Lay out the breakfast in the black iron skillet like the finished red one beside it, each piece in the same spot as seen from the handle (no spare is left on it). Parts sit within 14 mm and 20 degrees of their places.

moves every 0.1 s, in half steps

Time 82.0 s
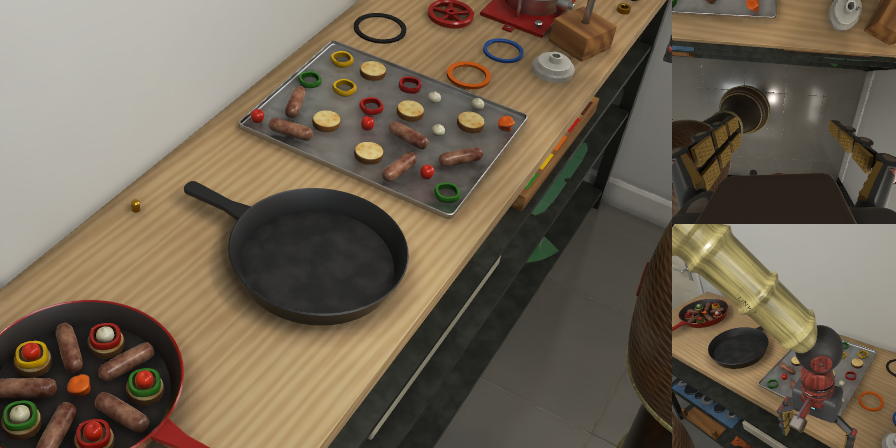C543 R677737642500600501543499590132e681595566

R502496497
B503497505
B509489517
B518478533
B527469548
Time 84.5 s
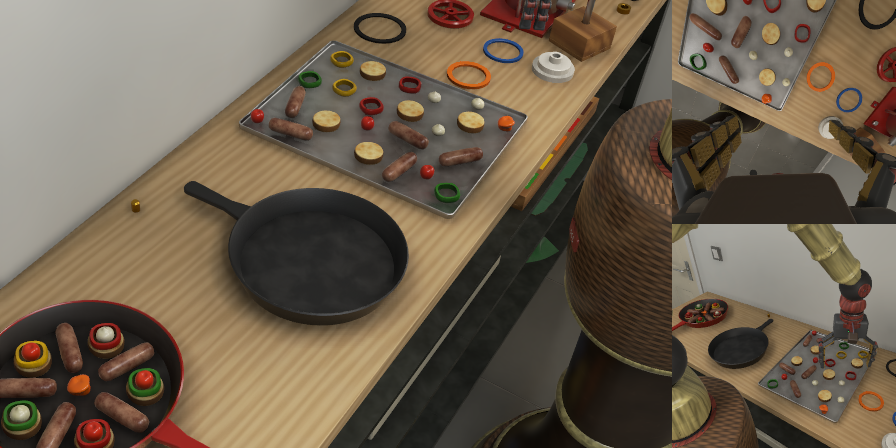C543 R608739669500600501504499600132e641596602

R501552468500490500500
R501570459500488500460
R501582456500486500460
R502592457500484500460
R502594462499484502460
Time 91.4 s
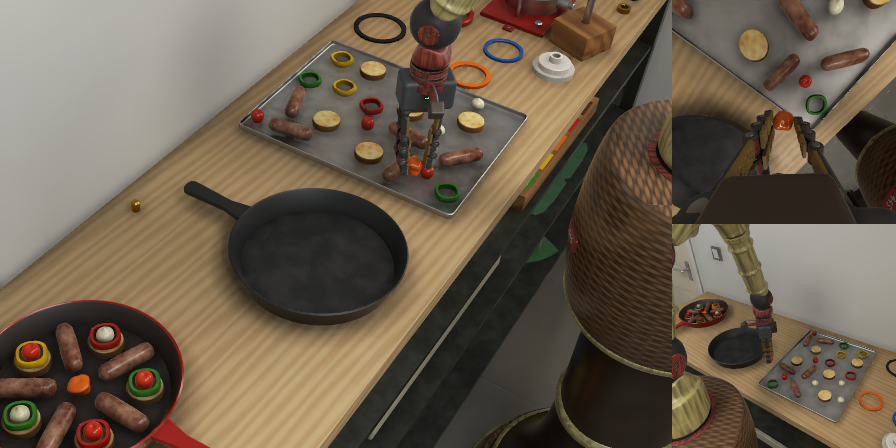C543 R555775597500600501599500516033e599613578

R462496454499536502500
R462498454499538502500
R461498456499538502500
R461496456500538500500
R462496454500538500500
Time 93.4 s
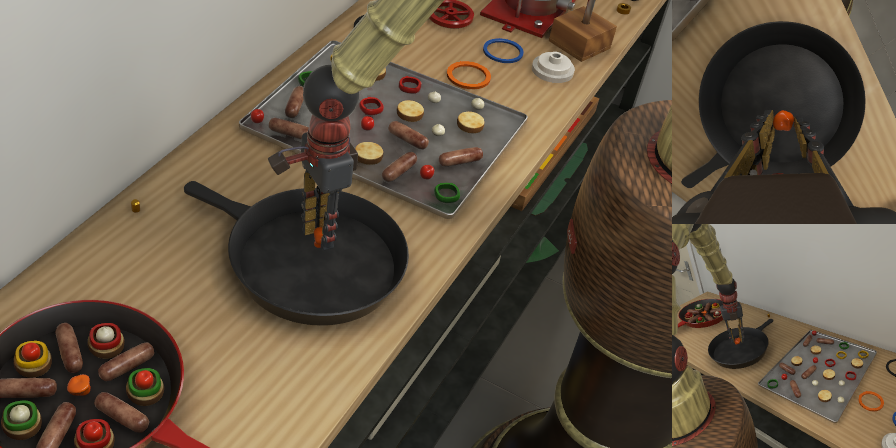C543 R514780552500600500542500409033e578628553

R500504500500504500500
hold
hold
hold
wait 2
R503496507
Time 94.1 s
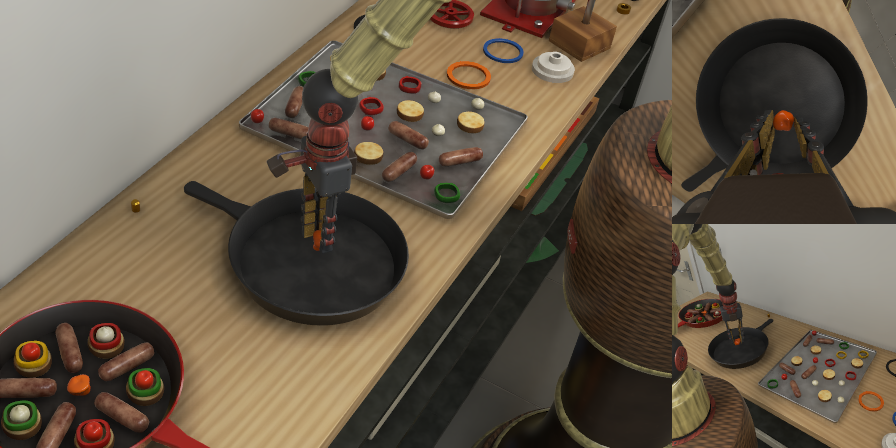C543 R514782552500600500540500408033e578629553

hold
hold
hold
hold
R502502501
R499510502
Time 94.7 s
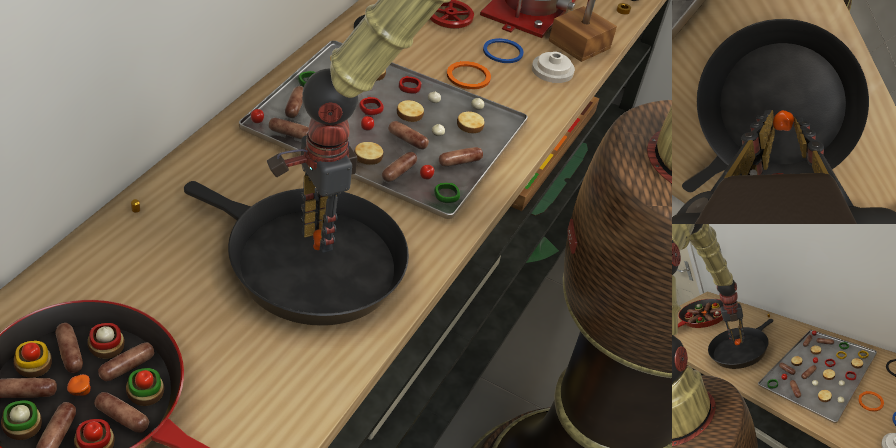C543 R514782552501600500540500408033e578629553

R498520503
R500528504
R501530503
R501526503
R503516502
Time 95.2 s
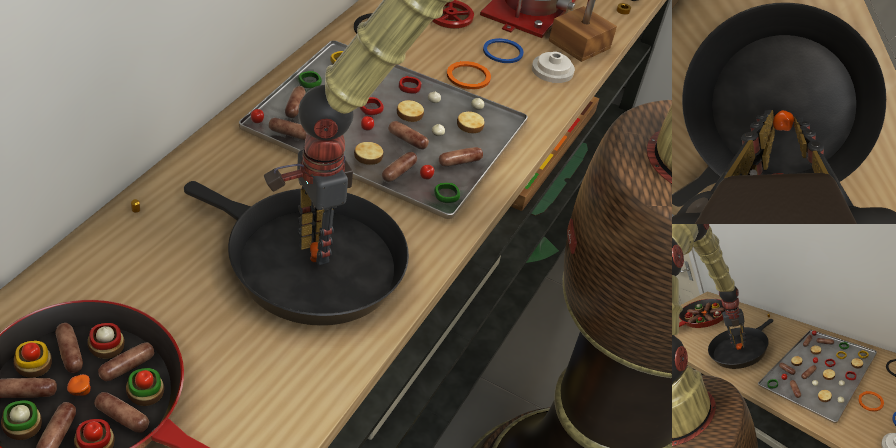C543 R513789553501600500540500408033e574635553

R503510502499500502512
hold
hold
hold
hold
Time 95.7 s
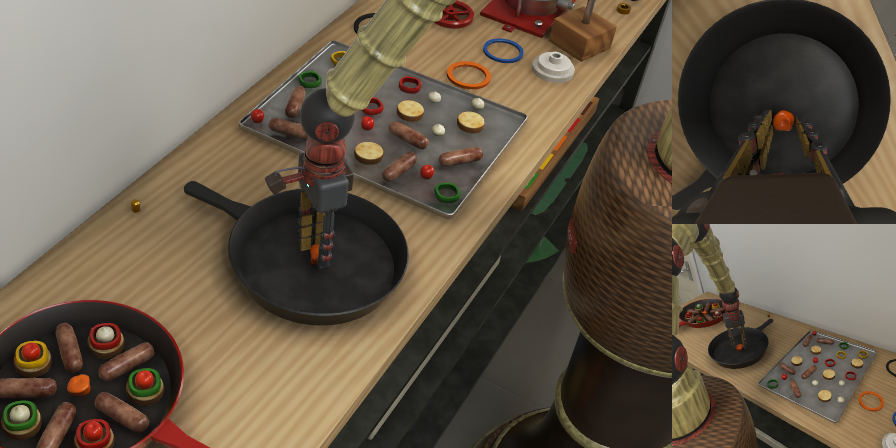C543 R513791553500600500540500408039e574636553

hold
R503494502
R503486502
R503476502500500500496
R505458508
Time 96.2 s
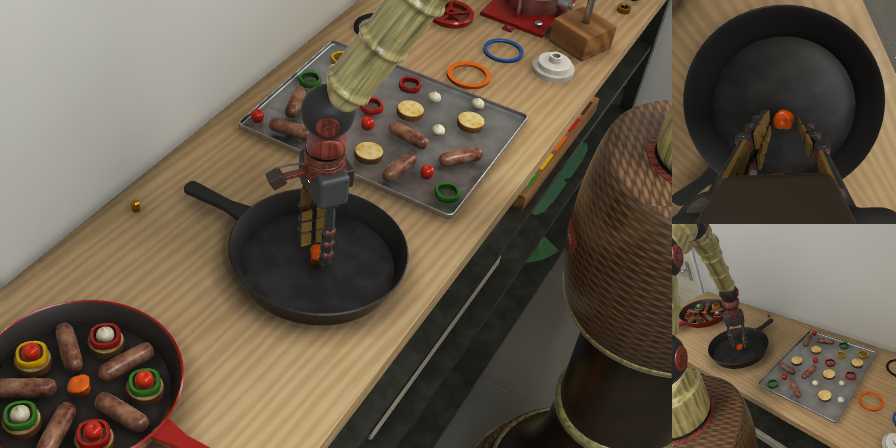C543 R513789553500600500540500408045e575634553

R510442515500496500500
R526444543500490500500
R544458570500484500500
R555474591498482499500
R556484594500482500500
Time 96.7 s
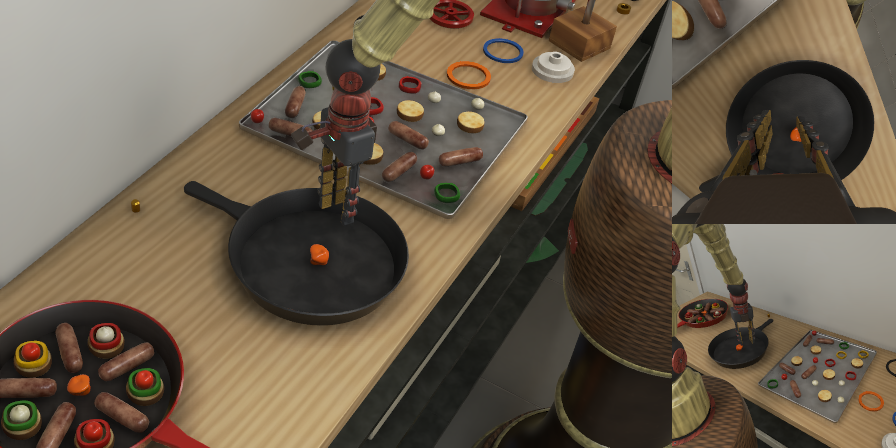C543 R523777569500600499550500414041e583623561

R556492594500482500500
R557494592501480498500
R558496595501480498500
R556498594501480498500
R559500593501480498500
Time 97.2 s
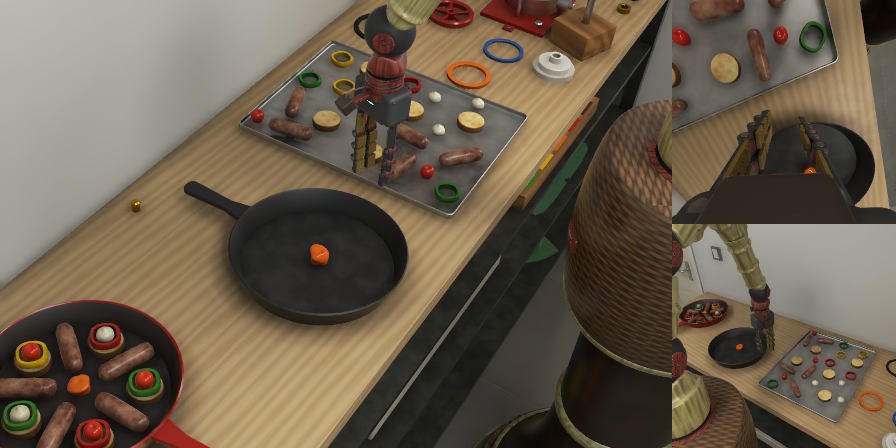C543 R538777594500600499565499424041e590619576

R557502592502482501500
R552506585502484501500
R548510575501484498500
R536514561501486498500
R527518544503490499500
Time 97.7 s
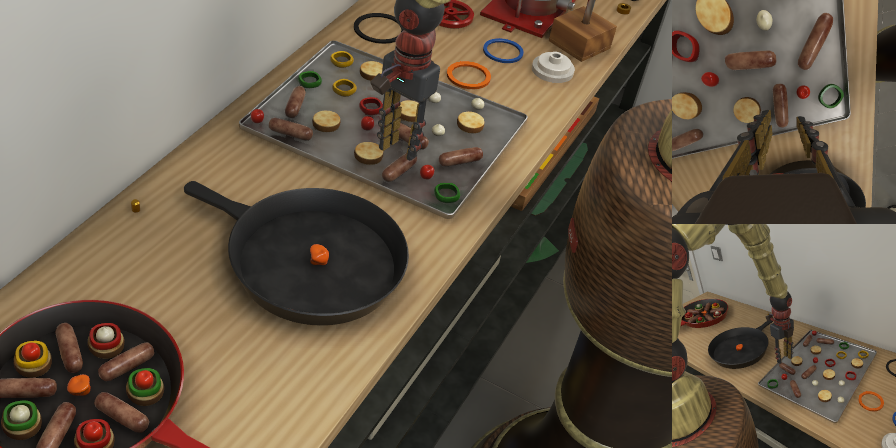C543 R550780614500600499575499434041e596620589

R516518524503494499500
R508514510502496501500
R506506501
hold
hold
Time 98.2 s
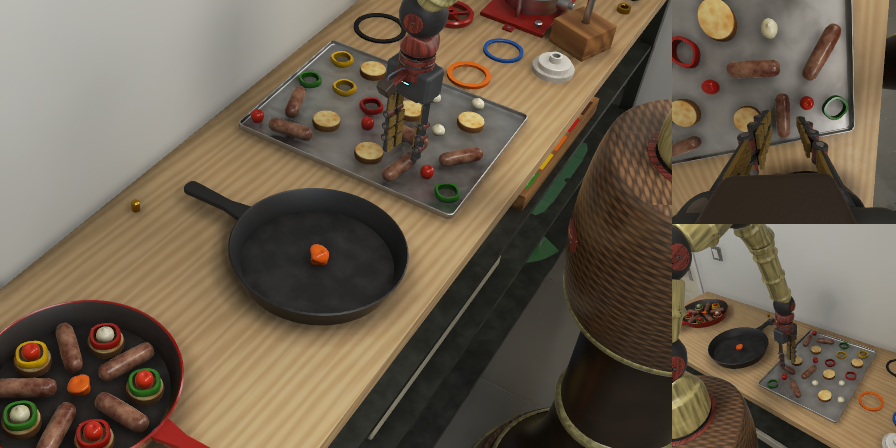C543 R552783617500600500577500436041e596622592

hold
R501498498
hold
R500498496
hold
hold
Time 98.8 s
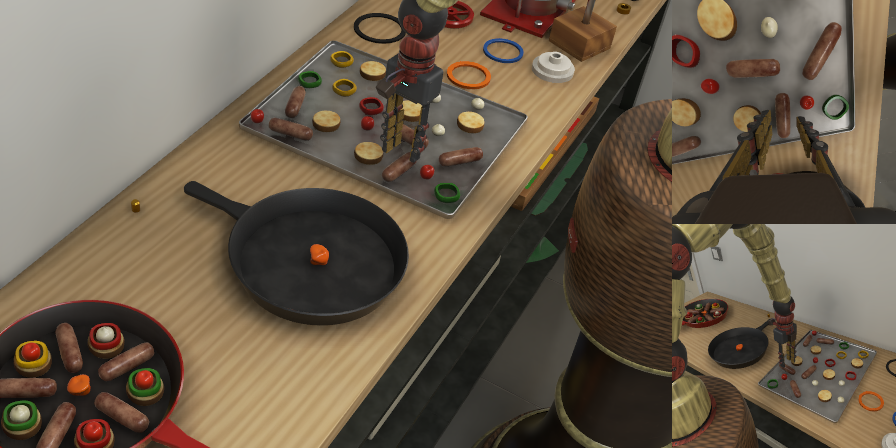C543 R552784616500600500577500436041e596622592

R502496497
hold
hold
R501502498
R499510497
R499520497
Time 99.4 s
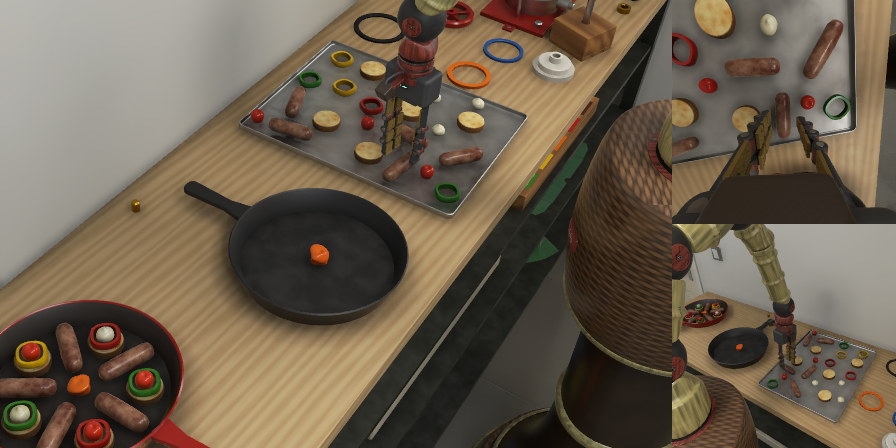C543 R551785616500600500577500436041e595623592

R499528497500502500500
R499530497
R502526497
R502516497
R501508498502500501482
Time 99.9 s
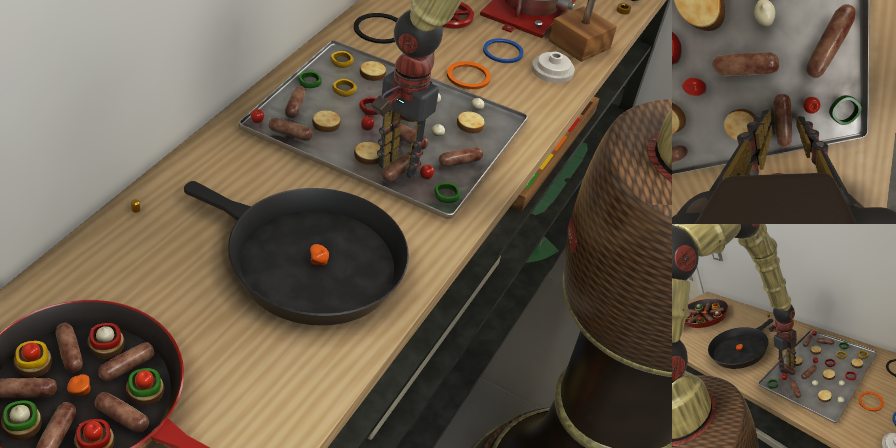C543 R551793616500600500576500435041e591629594

R503502499
hold
R501498498500500500500
hold
hold
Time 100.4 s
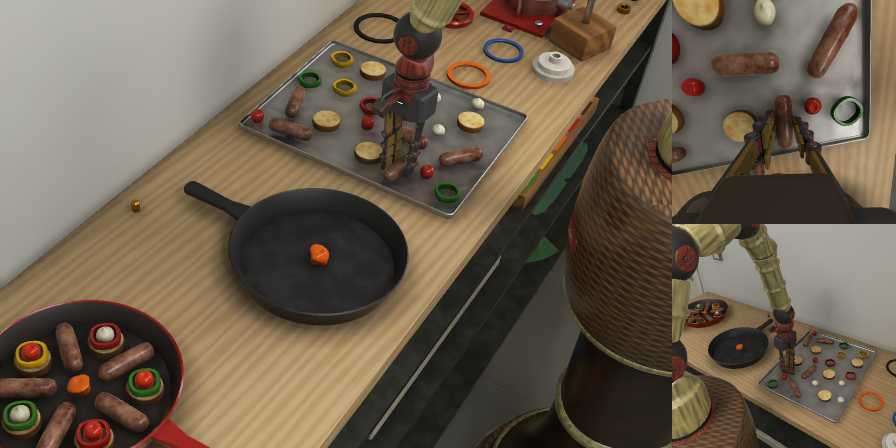C543 R551793616500600500576500435028e591630594

hold
hold
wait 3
R504494498
hold
hold
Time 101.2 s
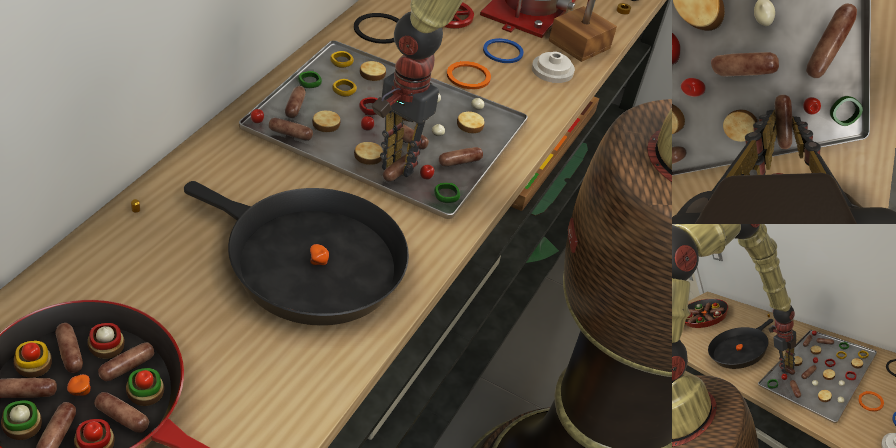C543 R551793616500600500576500435027e591629594

hold
hold
R501486498
R502472497
R501452494500496500500
R499440486500492500500
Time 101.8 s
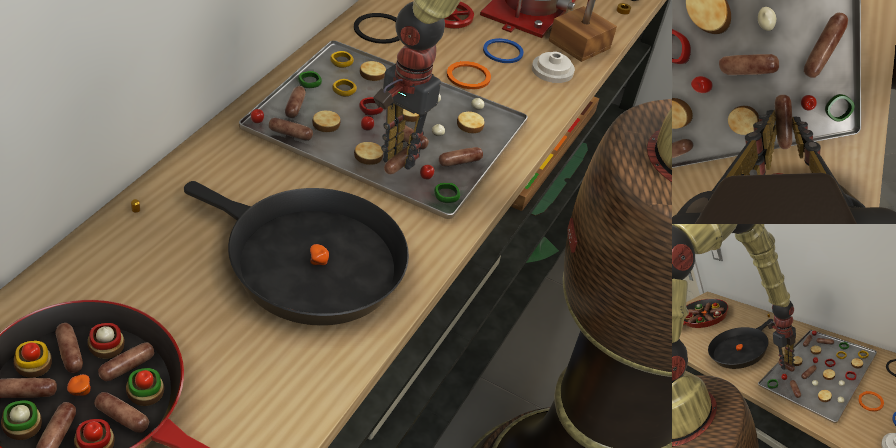C543 R551786615500600500578500437027e593625593

R486438457500480500500
R475448425498470499500
R467466403498464499500
R464480397498462499500
R465490395500462500500
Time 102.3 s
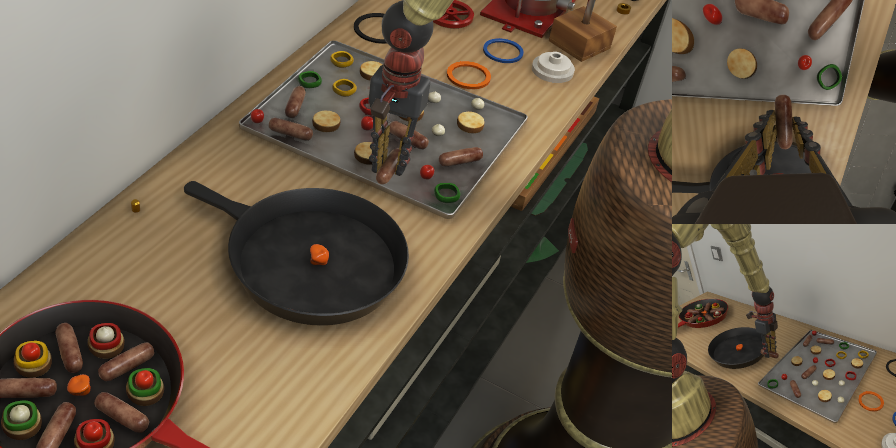C543 R543777594501600501593500462027e594617579

R465492395499462502500
R465496395497462501500
R465496395497462501500
R465498395497462501500
R462498396497462501500
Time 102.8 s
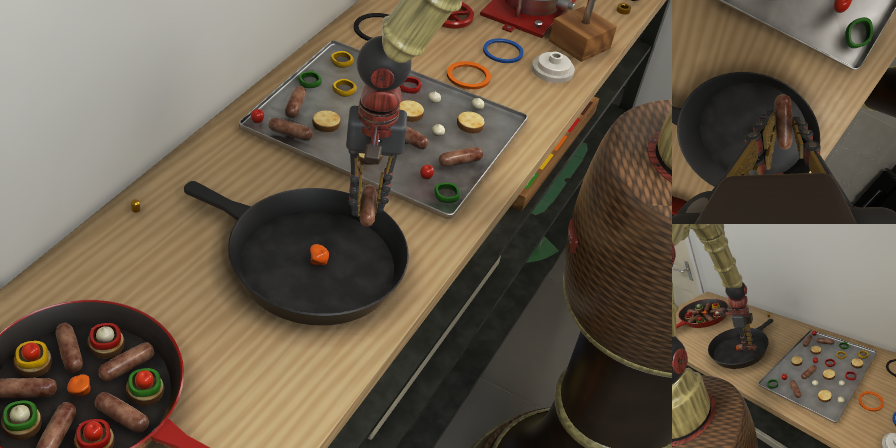C543 R532776565500600501600500496027e589618562

R464502397498462499500
R464504400499462502500
R466506405499464502500
R469508414497468501500
R477514433497474501500
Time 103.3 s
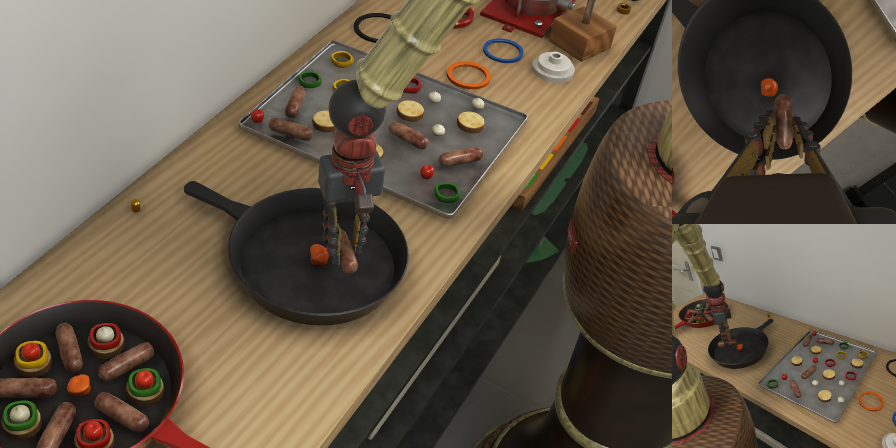C543 R523779540501600501596499528027e583623547

R485520451497478501500
R491520472497484501500
R495514488499492502500
R499506497499496502500
R502500501
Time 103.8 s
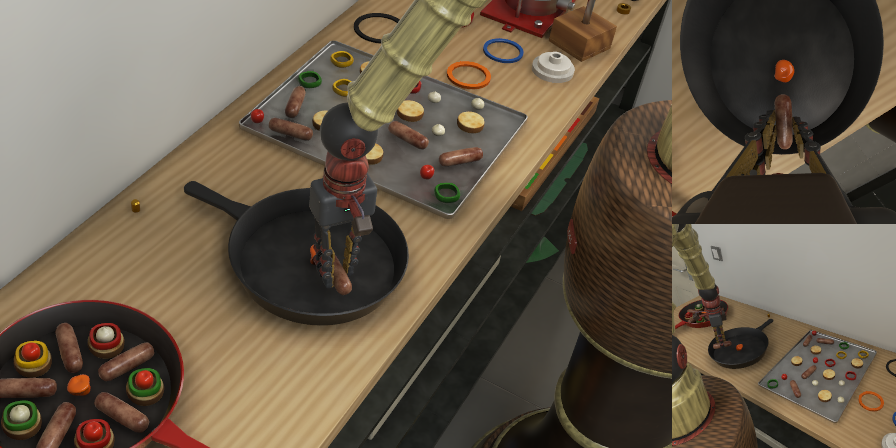C543 R520783534500600500592500538027e580627542

hold
hold
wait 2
R502496504
R501496505
hold
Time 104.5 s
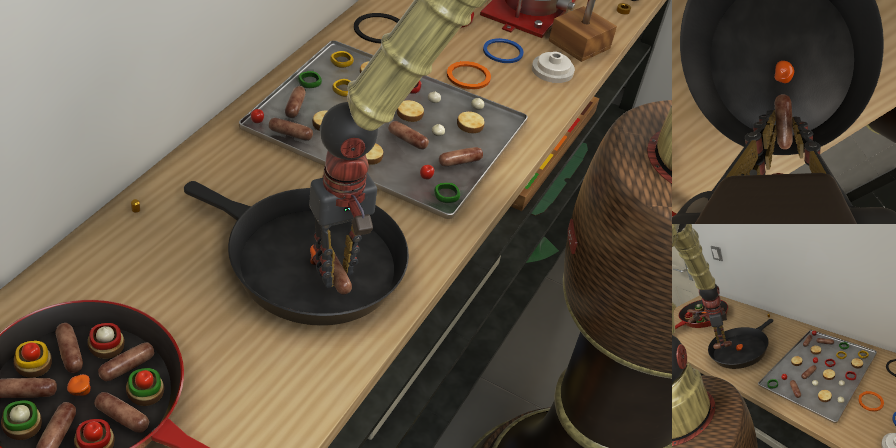C543 R520783534500600500592500538027e580628543

hold
hold
R503502502
R504510500
R504520500
R503526502
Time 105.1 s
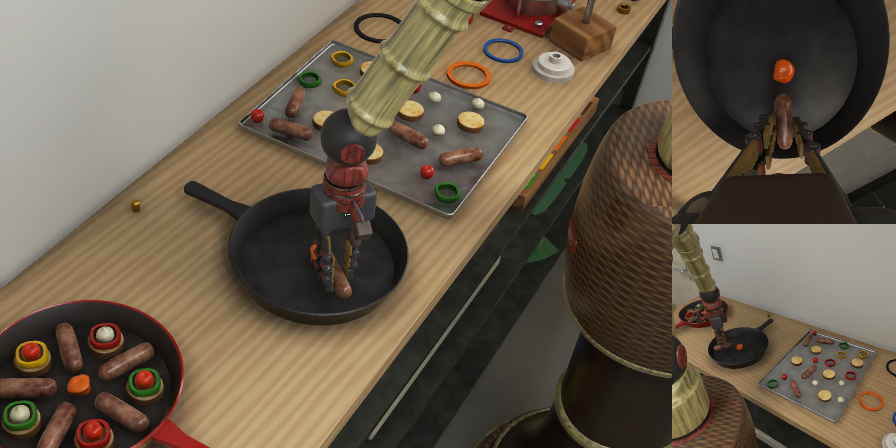C543 R521786534500600500592500538027e579630542

R503530502
R502526501
R503518502
R503510502500500500510
hold
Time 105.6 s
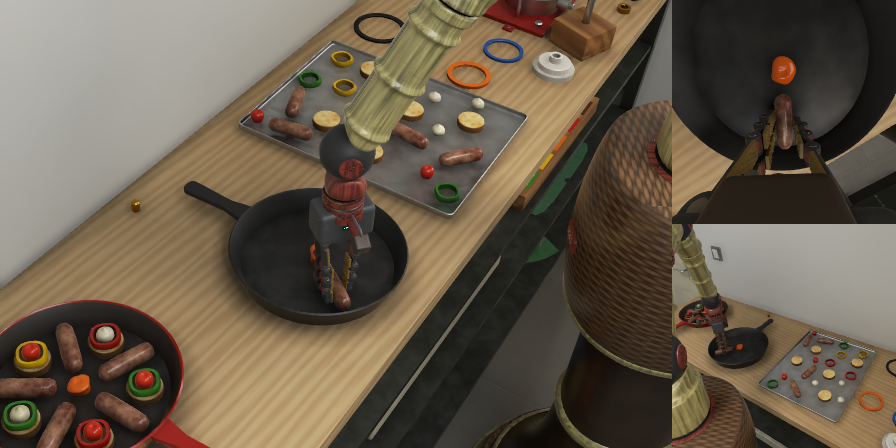C543 R521793534501600500592499538027e576634542

hold
hold
hold
hold
hold
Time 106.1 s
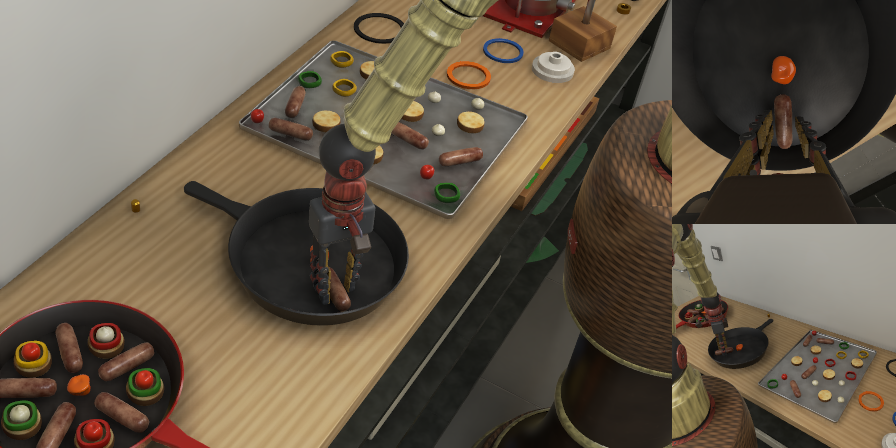C543 R521793534500600500592499538037e576635542

R502486501
R503472502499500502505
R503452507
R509440517500498500500
R516442547500494500500
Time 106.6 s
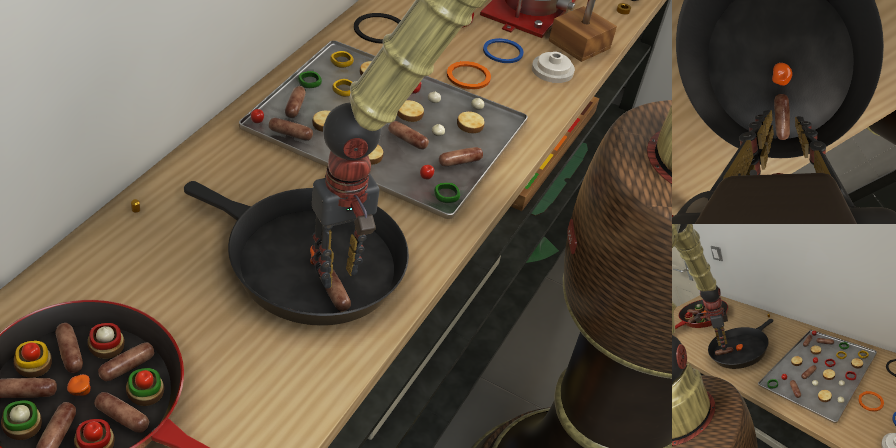C543 R522783536499600500592500539038e580628543

R529456580501490498500
R535472602499488497500
R534482607498486499500
R536492608500486500500
R536494608502486501500
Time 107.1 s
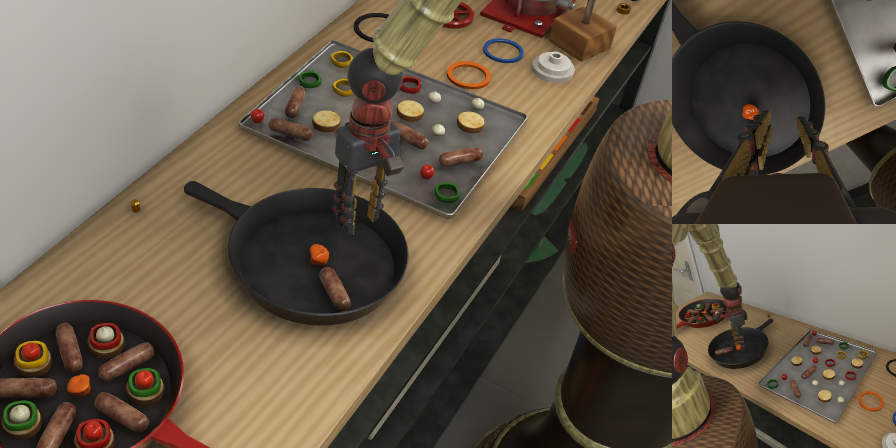C543 R530778561500600499587501549042e587620558

R539496607503486499500
R537496606501486498500
R536498608501486498500
R538500609503486499500
R538498609502486501500
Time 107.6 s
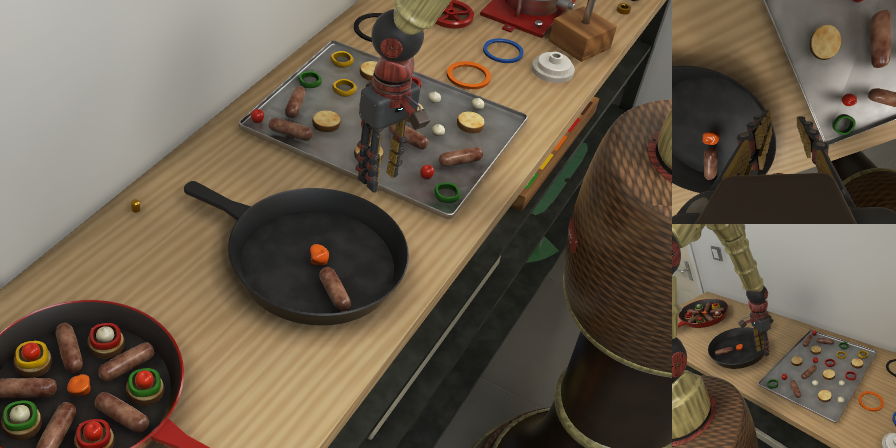C543 R541778592500600499579500561042e591618575

R536496608500486500500
R534496607503488499500
R535498605503488499500
R535500605503486499500
R535502605503486499500
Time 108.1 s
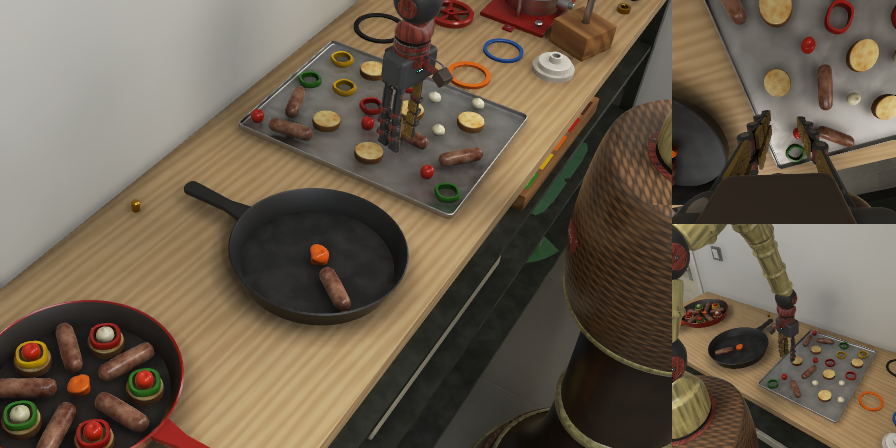C543 R550778621500600499571500570042e597619592

R533506597503488499500
R530510587502488501500
R526514569500490500500
R519516553501492498500
R512518530503494499500
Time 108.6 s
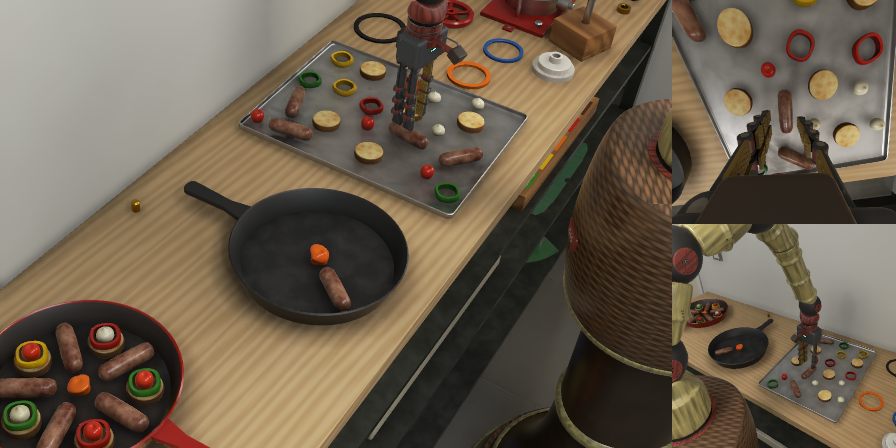C543 R557782641500600499565501576042e601624605

R505516512
R504508500
hold
hold
hold
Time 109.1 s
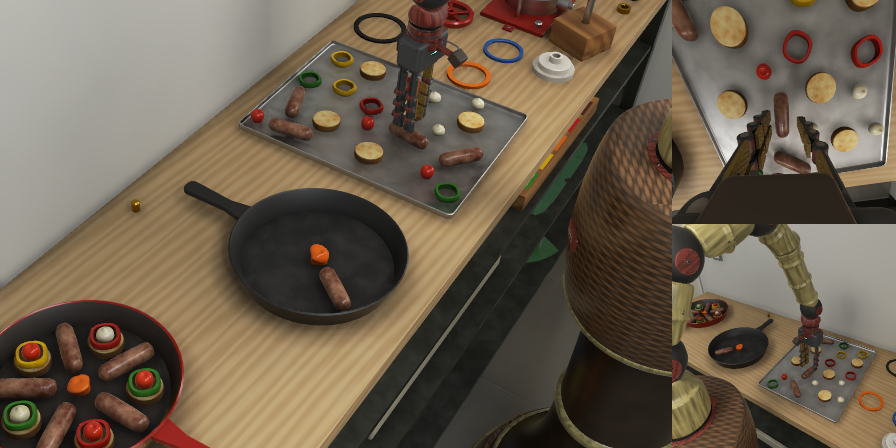C543 R557784642500600500564500577042e600626607

hold
hold
R500496496
hold
R500496496
hold
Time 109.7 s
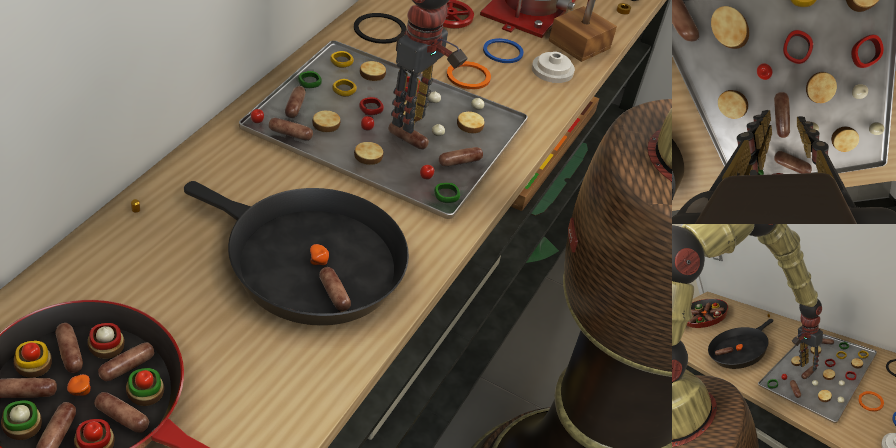C543 R557784641500600500564500577042e600626606

hold
hold
R502502497
R501508494
R501518494
R499526495
